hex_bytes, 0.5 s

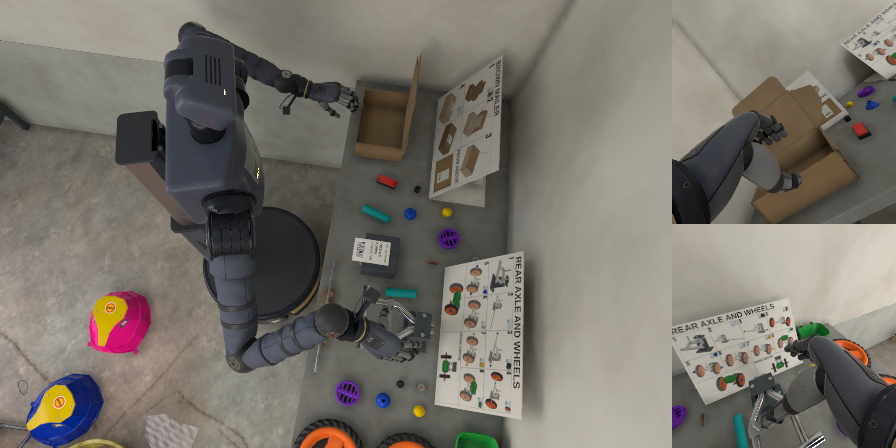R 157 1090 139, 48 79 39, 63 0 -78, 96, tips 15 -12 123, 21 106 124, 4 106 125, -13 107 122, -28 104 102. L 29 1231 864, 63 77 -14, -75 64 17, 60, tips 15 -9 125, 21 -84 125, 4 -84 125, -12 -85 122, -28 -87 109. Base. Camera 1386, 0 94 35, 100 0 0

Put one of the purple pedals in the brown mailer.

8008008008008008000008008008008008008008008008008008008008008008008008008008008008005F6800800800800800800800800800800800800800800800800800B04
